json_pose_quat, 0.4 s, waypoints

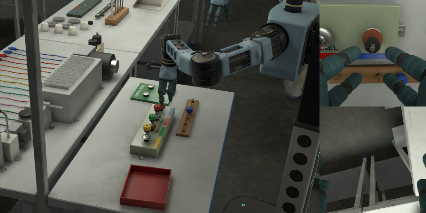R 426 -205 285, 0 0 -100, 0 100 0, 112, tips 19 -66 131, 19 66 131, -19 66 131, -19 -66 131. L 417 282 112, 0 0 -100, 27 -96 0, 27, tips 19 22 131, 19 -22 131, -19 -21 130, -19 21 131. Base. Camera -331 1830 981, 40 -79 -47, -88 -48 6
{"right": {"position": [0.426, -0.205, 0.285], "rotation": [0.001, 0.000, -1.000, 0.000], "gripper": 0.112, "thumb": [0.019, -0.066, 0.131], "index": [0.019, 0.066, 0.131], "middle": [-0.019, 0.066, 0.131], "ring": [-0.019, -0.066, 0.131]}, "left": {"position": [0.417, 0.282, 0.112], "rotation": [0.002, 0.991, 0.135, -0.002], "gripper": 0.027, "thumb": [0.019, 0.022, 0.131], "index": [0.019, -0.022, 0.131], "middle": [-0.019, -0.021, 0.130], "ring": [-0.019, 0.021, 0.131]}, "base": [0.000, 0.000, 0.000]}

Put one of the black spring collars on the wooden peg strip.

{"right": {"position": [0.426, -0.205, 0.284]}, "left": {"position": [0.418, 0.283, 0.089], "rotation": [0.000, 0.991, 0.135, 0.001], "gripper": 0.026, "middle": [-0.019, -0.021, 0.131]}}
